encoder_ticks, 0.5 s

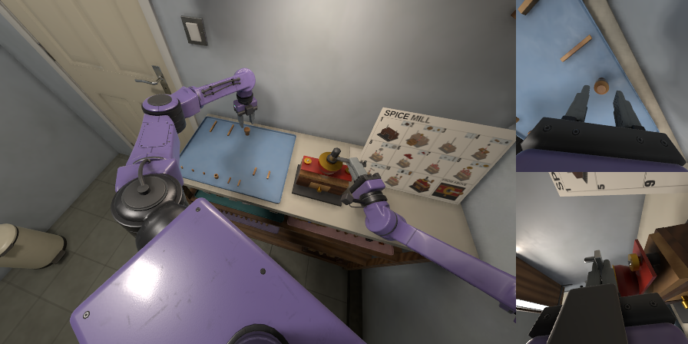R joints 90 37 57 105 132 -45 -111, 573 14 179, 67 74 0, 0 0 -100, 7. L joints 79 61 93 63 -62 -97 -80, 564 501 82, 0 0 -100, 93 -37 -1, 45. Torso joints 810. Base. Head 40 58. Camera 103 44 662, 41 34 -85, 64 -77 0
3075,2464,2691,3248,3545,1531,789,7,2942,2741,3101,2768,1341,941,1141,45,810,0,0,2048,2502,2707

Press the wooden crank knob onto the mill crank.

3075,2464,2692,3249,3544,1531,790,0,2902,2724,3081,2742,1316,1025,1097,45,811,0,0,2048,2502,2707
